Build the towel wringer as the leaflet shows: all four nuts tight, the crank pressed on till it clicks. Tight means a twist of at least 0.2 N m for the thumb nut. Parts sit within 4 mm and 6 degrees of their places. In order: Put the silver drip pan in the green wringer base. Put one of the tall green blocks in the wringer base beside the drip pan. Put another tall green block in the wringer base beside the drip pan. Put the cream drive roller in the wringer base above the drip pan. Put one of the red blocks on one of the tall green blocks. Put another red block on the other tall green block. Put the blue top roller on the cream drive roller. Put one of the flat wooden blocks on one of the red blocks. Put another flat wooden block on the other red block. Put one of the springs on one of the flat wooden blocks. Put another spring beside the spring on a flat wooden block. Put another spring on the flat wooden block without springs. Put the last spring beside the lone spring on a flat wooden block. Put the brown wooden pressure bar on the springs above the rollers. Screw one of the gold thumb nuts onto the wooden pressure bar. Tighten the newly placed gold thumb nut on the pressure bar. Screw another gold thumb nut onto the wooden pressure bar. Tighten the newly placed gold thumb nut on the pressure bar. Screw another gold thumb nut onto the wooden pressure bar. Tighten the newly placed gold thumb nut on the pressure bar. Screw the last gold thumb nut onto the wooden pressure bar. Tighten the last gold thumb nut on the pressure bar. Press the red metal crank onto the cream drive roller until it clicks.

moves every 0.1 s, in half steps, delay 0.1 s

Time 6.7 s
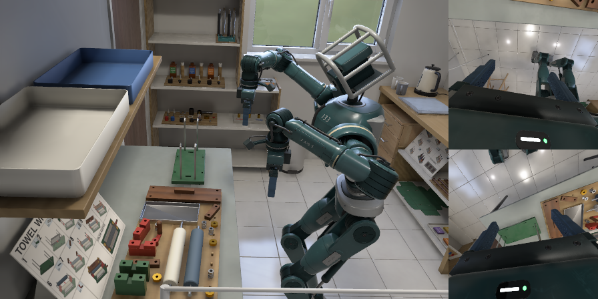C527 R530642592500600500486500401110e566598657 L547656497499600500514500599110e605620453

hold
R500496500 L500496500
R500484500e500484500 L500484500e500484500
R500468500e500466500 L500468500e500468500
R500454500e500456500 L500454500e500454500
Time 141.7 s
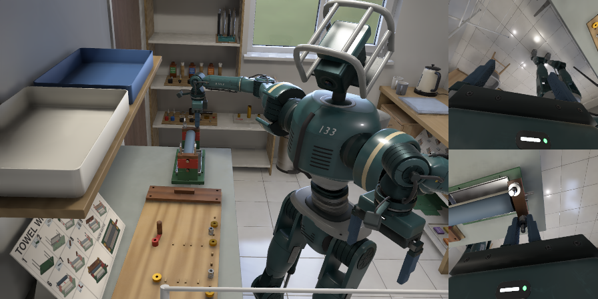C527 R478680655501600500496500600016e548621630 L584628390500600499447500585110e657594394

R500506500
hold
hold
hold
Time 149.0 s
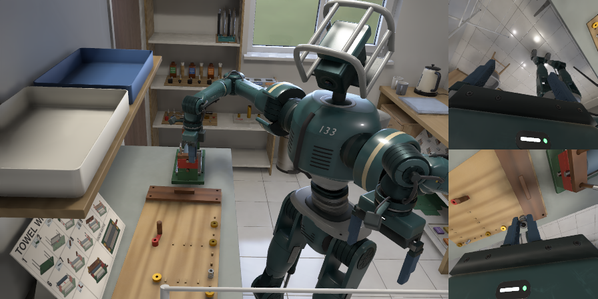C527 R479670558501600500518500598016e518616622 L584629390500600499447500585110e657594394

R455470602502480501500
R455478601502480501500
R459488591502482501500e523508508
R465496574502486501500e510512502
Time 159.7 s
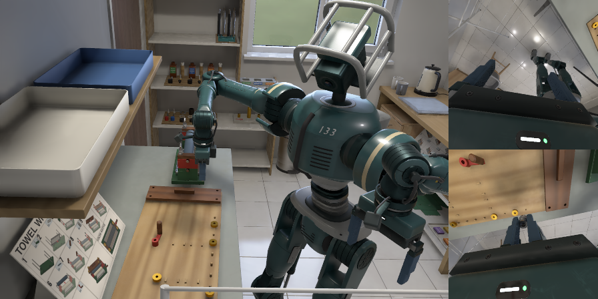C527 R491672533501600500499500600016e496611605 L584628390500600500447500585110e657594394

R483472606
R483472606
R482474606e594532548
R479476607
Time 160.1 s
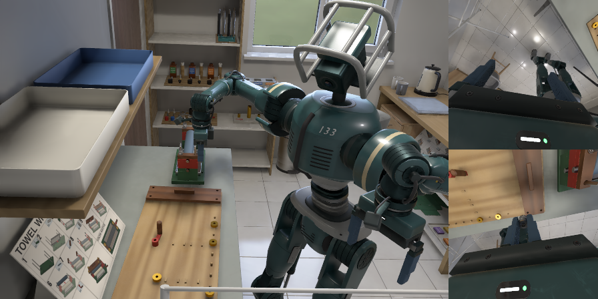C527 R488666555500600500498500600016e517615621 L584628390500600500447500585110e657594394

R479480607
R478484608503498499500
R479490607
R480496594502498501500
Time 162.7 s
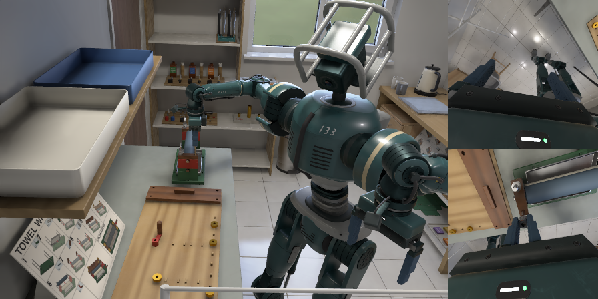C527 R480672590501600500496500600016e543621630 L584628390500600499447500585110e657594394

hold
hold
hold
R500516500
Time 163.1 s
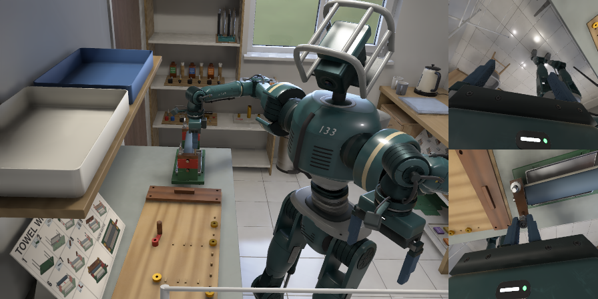C527 R480674590501600501496500600016e544621630 L584628390500600499447500585110e657594394

R500532500
R500534500
R500524500
R500514500
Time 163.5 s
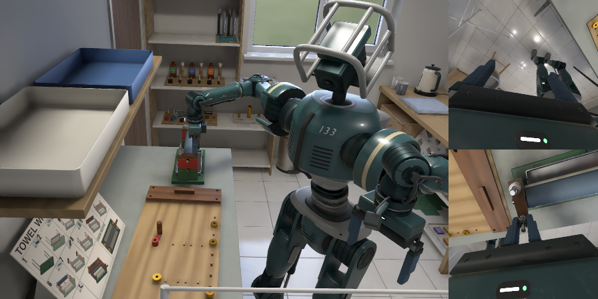C527 R480680590501600501496499600016e543620630 L584628390500600499447500585110e657594394

R500510500500500500512
R500506500
hold
hold
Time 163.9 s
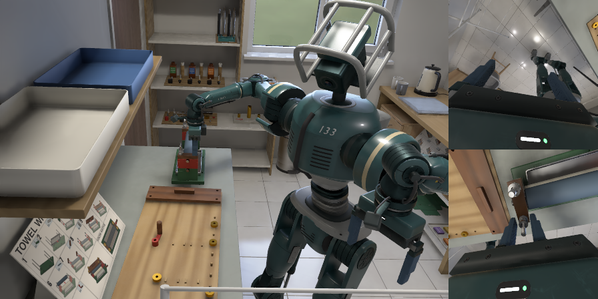C527 R480682590501600501496500600028e543620630 L584628390500600499447500585110e657594394

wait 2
R500452500e503510499
R499408493
R494408464
R487440435500502500504
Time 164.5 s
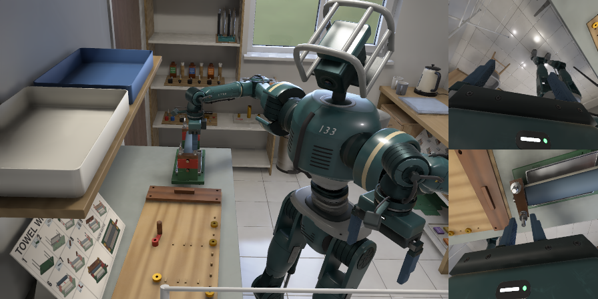C527 R480672590500600500496500600028e543621630 L584628390500600499447500585110e657594394

R480494417498504499500
R478544416498504499500
R481580430
R483596444500502500500e444492479
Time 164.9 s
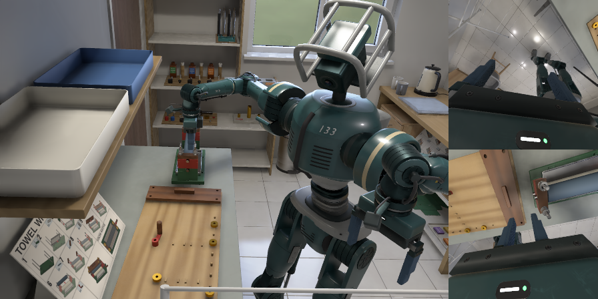C527 R477669574501600500498500600032e530618627 L584629390500600499447500585110e657594394

R485606456500504500500
R486608463
R489594471499502502500
R492574479499502502500
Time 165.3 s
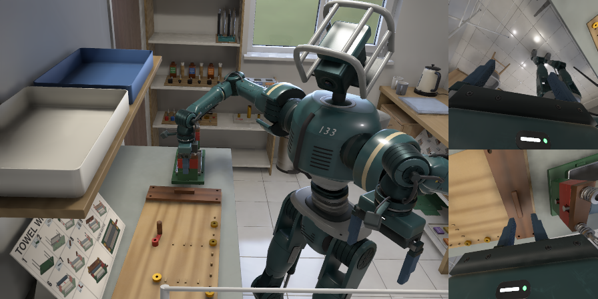C527 R473691564501600501500499600032e517616621 L584628390500600499447500585110e657594394

R496542489
hold
R500502500
hold
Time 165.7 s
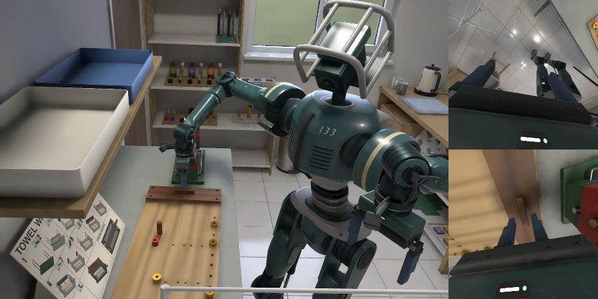C527 R472701561501600500501500600032e511616618 L584628390500600499447500585110e657594394

R500504500
R500518500
R500536500
R500546500
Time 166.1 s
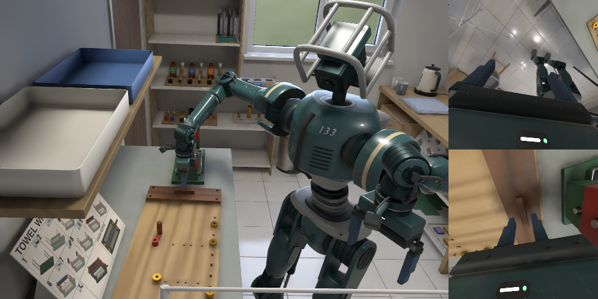C527 R472702561500600500501500600032e510616618 L584628390500600499447500585110e657594394

R500544500
R500526500
R500508500
hold
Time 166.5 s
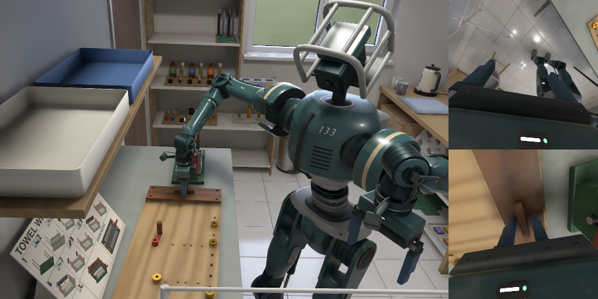C527 R472711561501600500501500600032e507616615 L584629390500600499447500585110e657594394

R500500500500500500468
hold
hold
hold
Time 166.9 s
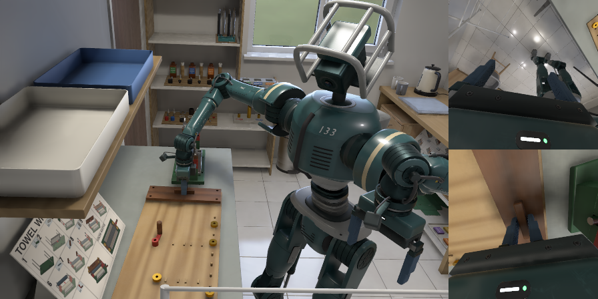C527 R472711561501600500501500600016e507616615 L584629390500600499447500585110e657594394

hold
hold
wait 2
R502454501500498500500
R504410502500494500500
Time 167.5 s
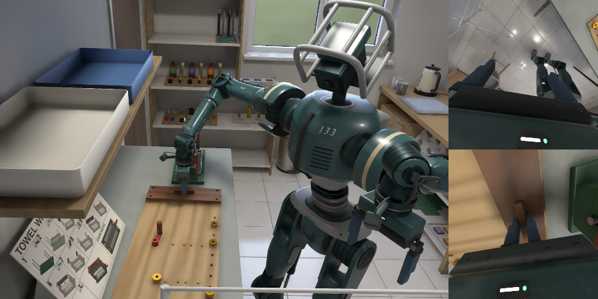C527 R473710561501600500501500600015e507616615 L584629390500600499447500585110e657594394

R509388504501486498500
R516390507502476496500
R519392511502466496500e541504520
R524394515503458497500e538512519
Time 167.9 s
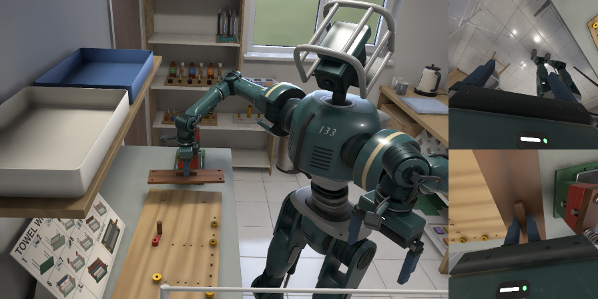C527 R475687563502600501488499599015e515615621 L584629390500600499447500585110e657594394

R527394523504450495500
R527398532502444495500
R522412545502438496500
R517430560499434497500
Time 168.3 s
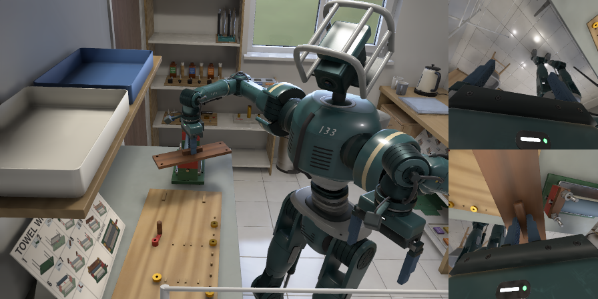C527 R480666568504600504452499588015e523617625 L584629390500600499447500585110e657594394

R510452577499432497500
R503474587498432499500e567492521
R498490593496432500500e574472520
R496498597495432502500e574464515
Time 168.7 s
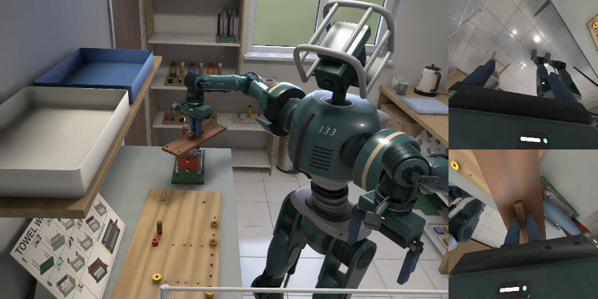C527 R482657584503600503416501554015e535618629 L584628390500600499447500585110e657594394

R495504596497434503500e564478509 Le501496503
R495510590497440503500
R495512576497448501500
R495512561499458502500
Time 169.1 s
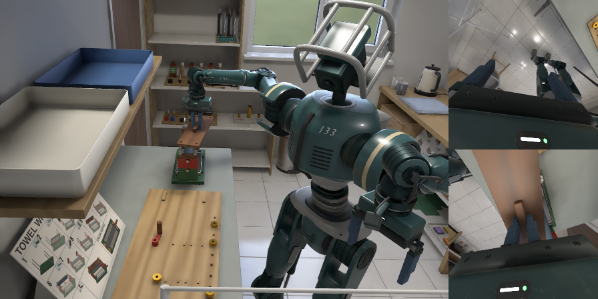C527 R481659604501600500401501511015e549614631 L584628390500600499447500585110e657593394

R497508536502476501500
hold
hold
hold
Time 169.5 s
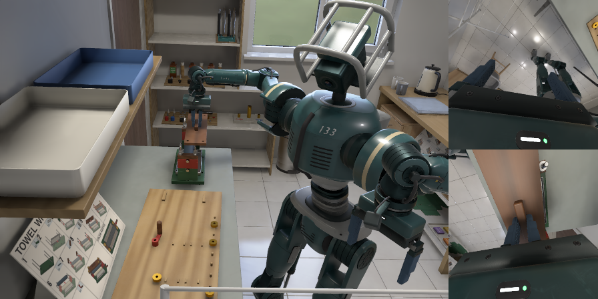C527 R480660611501600501400501496015e552613631 L584628390500600499447500585110e657593394

hold
R483500523
R466504546e480502500
R460506556e473502501
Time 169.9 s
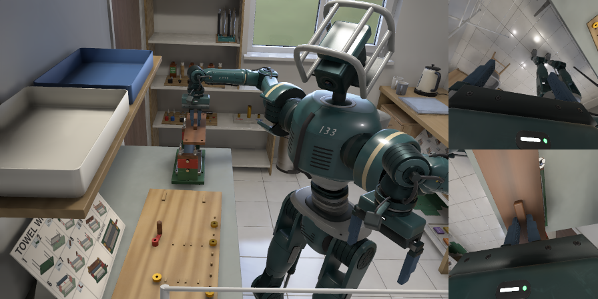C527 R478660614501600501400501496015e551613631 L585629390500600499447500585110e657593394

R463506554e475502498
R476508533
R492512512
R499514502
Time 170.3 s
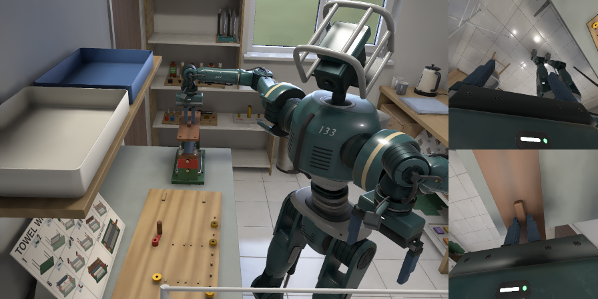C527 R471663622501600500400501496015e546614631 L584628390500600499447500585110e657593394

R502514501
R500512500
R501510498
R501512498
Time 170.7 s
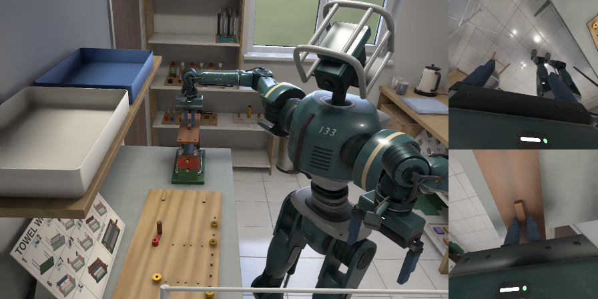C527 R472666623501600501400501496015e546614631 L584628390500600499447500585110e657593394

R500514500
hold
hold
R501498498
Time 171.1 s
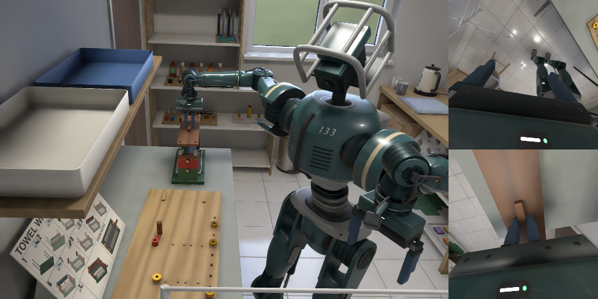C527 R472668623501600501400501496015e546614631 L584628390500600499447500585110e657593394

hold
hold
R500506500
R500512500
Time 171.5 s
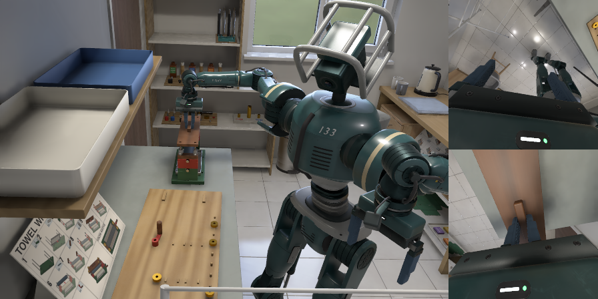C527 R472668622501600501400501496015e546614631 L584628390500600499447500585110e657593394

R500516500
R502516501
R502516501
R500516500
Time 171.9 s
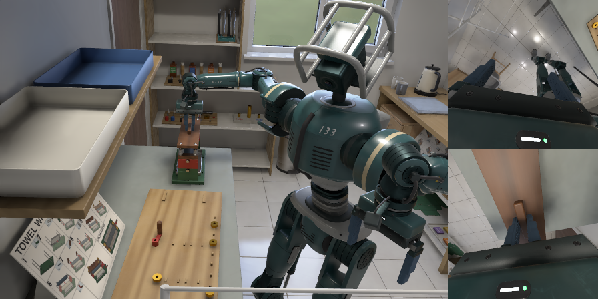C527 R472672623501600500400501496015e546614631 L584628390500600499447500585110e657593394

R501508498
hold
R500500500
hold
R500502500497500501515
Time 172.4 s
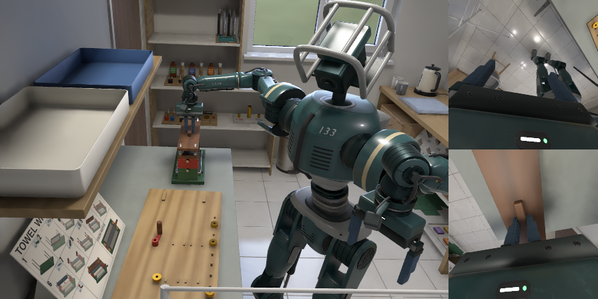C527 R472673622501600502400501496015e546613631 L584629390500600499447500585110e657593394

hold
hold
R500500500498500499500
R501492498e496508498
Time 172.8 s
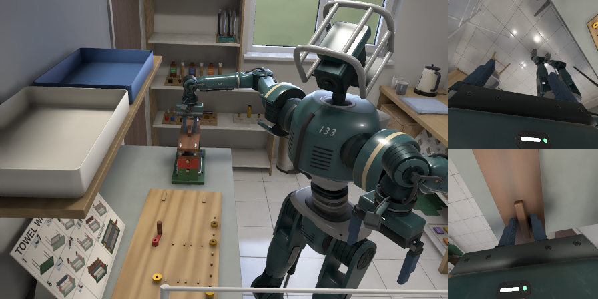C527 R472674623500600501400500496030e546614631 L584628390500600499447500585110e657593394

R501456494500498500500e502506501
R505424485500494500510e497496501
R514426454500482500500e502494501
R523452423499470497500e499496502
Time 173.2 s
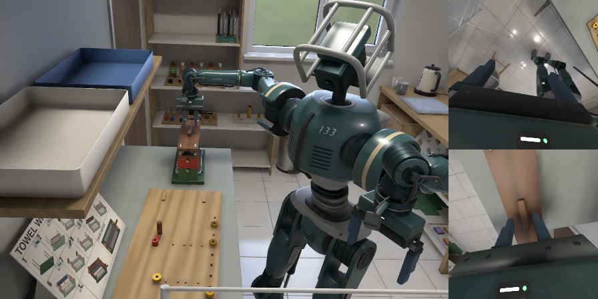C527 R472663620500600500400500493040e546614631 L584629390500600499447500585110e657593394

R530482404499464497500e498500499
R529502399499462497500e494502499
R530516397498462499500e487500499
R530524397498460499500e480504496
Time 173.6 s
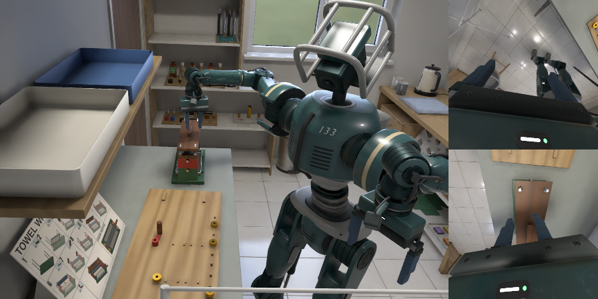C527 R478660600501600500405501467040e546614631 L584628390500600499447500585110e657593394

R529532399499460497500
R526538402497462497500
R526544407497462497500
R527548409499462497500
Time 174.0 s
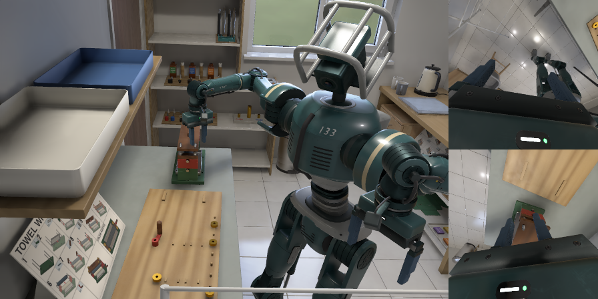C527 R484667579503600500419502442040e540614630 L584628390500600499447500585110e657593394

R526552411498462499500
R525554410498462499500
R524554412498462499500
R524556412498462499500
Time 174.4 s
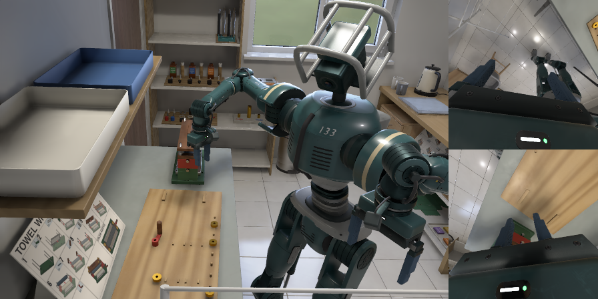C527 R490678560504600501438503421040e526613626 L584628390500600499447500585110e657593394

R526556413498462499500
R525556415499462502500
R527556416499462502500e410520432
R529556414499462502500
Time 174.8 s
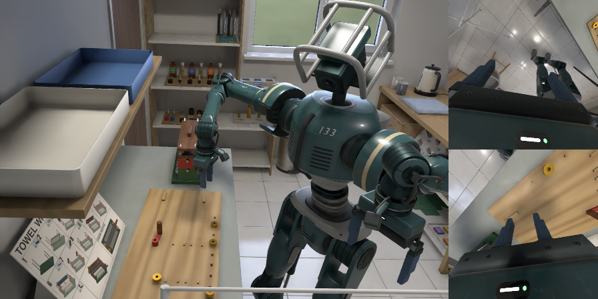C527 R495690542504600501463503407040e507616615 L584628390500600499447500585110e657593394

R527554414498462504500
R528556416497462503500
R525548428497468503500
R520538441498474504500
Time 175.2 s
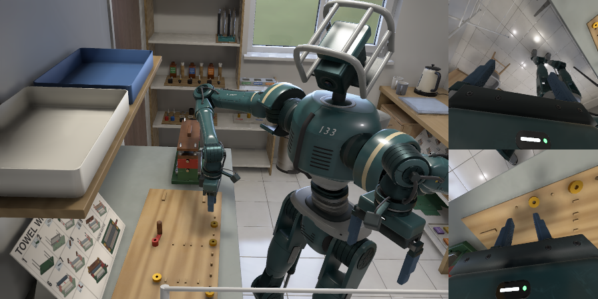C527 R501702524501600501490501401040e490622596 L584629390500600499447500585110e657593394

R511522465499484502500
hold
R500500500
hold
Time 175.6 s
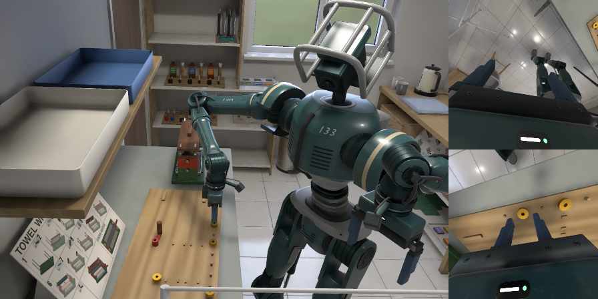C527 R503706518500600501499501400040e485627586 L584629390500600499447500585110e657593394

R500502500
R499520502
R499538502
R500546500e497514488
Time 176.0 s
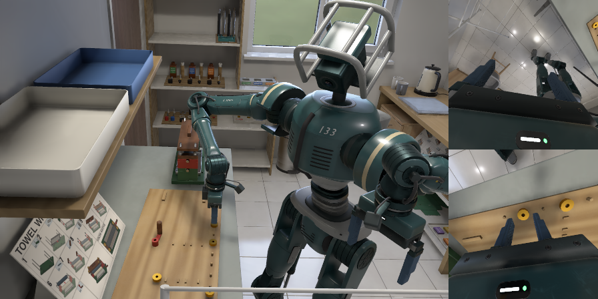C527 R503709518500600501499501400040e485627586 L584629390500600499447500585110e657593394

R500544500
R500526500
hold
R500500500
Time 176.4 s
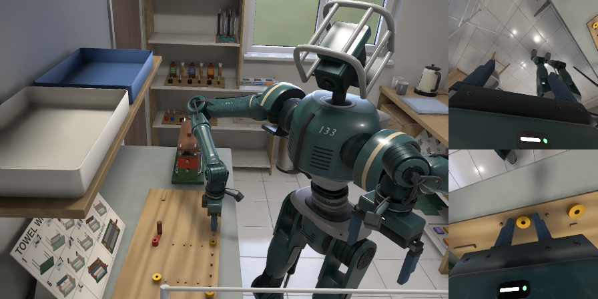C527 R503716518500600501499501400040e485630584 L584629390500600499447500585110e657593394

R500500500500500500460
hold
hold
hold
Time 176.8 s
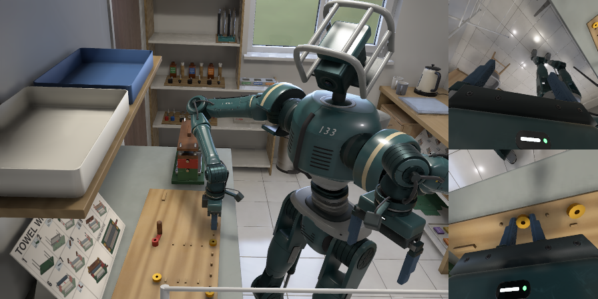C527 R503716518500600500499500400026e485630584 L584629390500600499447500585110e657593394

hold
hold
R500480500
R499458502
R493430510
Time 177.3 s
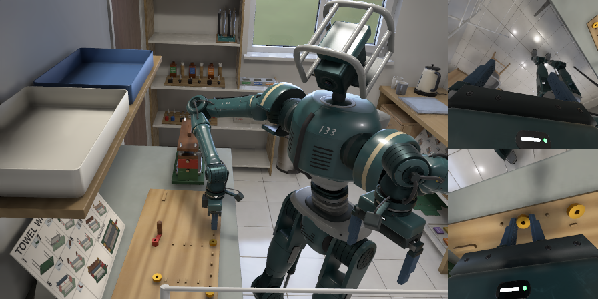C527 R504715518500600501499501400026e485630584 L584629390500600499447500585110e657593394

R488410523
R479408543
R469418561
R464430571503498499500
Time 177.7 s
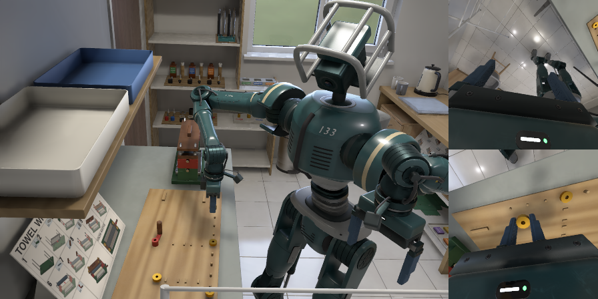C527 R501698523500600500499500400026e488622594 L584629390500600499447500585110e657593394

R461436577
R458440580
R456444583502498501500
R457448586
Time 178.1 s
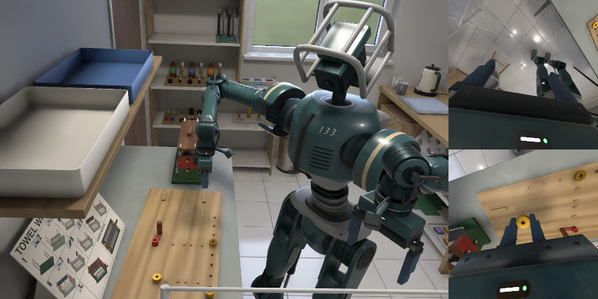C527 R493683539501600501500501400026e503615612 L584629390500600499447500585110e657593394

R456450585
R456452585502498501500
R455454587e558504528
R454458589e552510521
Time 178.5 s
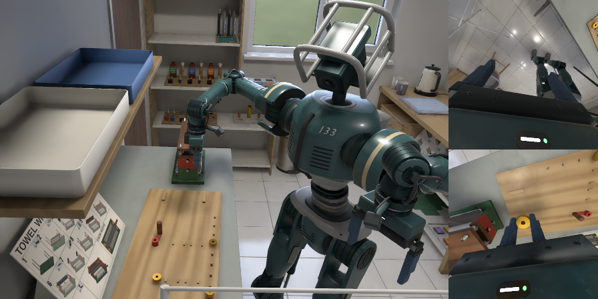C527 R483672557500600501501501400026e519614622 L584628390500600499447500585110e657593394

R451462590500498500500e541510516
R451470590e530504511
R451480590e521504507
R455492583500498500500
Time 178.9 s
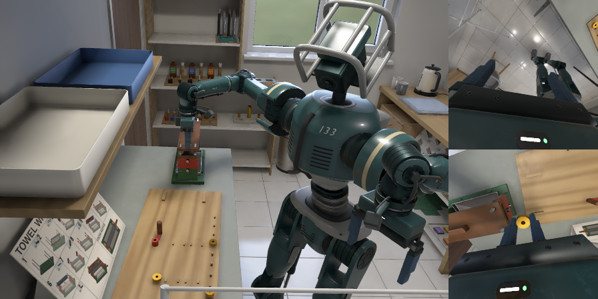C527 R473664576501600501503501400026e528615626 L584628390500600499447500585110e657593394

R462500566
R477502538
hold
hold
